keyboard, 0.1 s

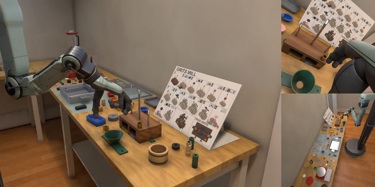R -120 380 866, 0 100 0, 92 0 39, 97, tips 20 -2 148, 31 114 150, 8 115 150, -14 48 80. Base. Camera 1327, 0 33 94, 100 0 0

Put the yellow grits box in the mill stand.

> f8
